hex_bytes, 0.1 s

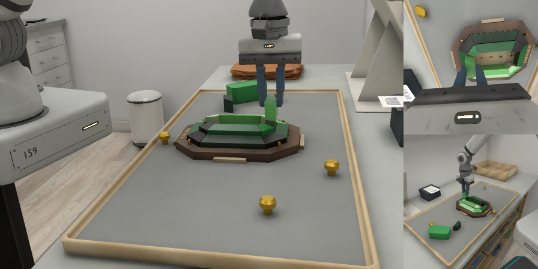R 118 236 786, 0 100 0, -97 0 24, 21. Camera 340, -2 35 93, 100 7 0

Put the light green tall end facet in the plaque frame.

8017FE81C800800800FFF
